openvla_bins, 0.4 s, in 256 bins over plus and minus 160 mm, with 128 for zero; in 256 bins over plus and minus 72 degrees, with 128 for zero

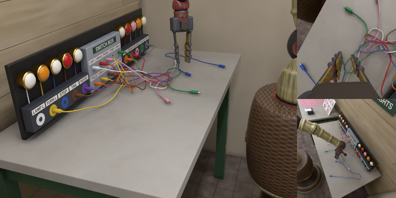R 152 -182 1446, 7 95 29, -97 13 -20, 30. Base. Camera 1331, -4 -91 -42

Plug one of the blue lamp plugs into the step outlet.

149 130 135 127 110 120 57 128 128 128
